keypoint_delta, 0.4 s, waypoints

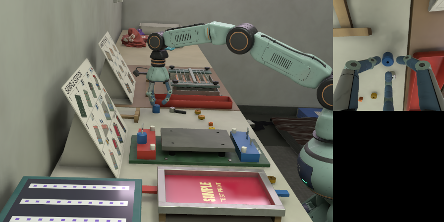R -18 511 1760, 0 100 0, 54 0 84, 41, tips 0 -28 146, 25 15 146, -25 14 147. Base. Camera 561, 1 30 95, 100 -5 0

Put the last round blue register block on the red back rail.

R500522499504500508494500491t500506500i497498501m505497500 B500500500
